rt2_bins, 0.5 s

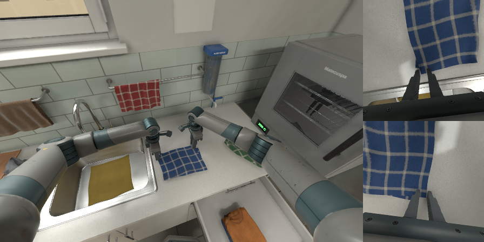R 668 -41 925, 0 0 -100, 94 34 0, 21. L 574 174 924, -1 1 -100, -94 -34 0, 21. Base. Head 3 45. Camera 139 5 1669, 70 4 -71, 5 -100 0

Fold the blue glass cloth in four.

0 123 126 126 128 128 128 241 123 126 127 128 128 128 243 128 128 128 128 128
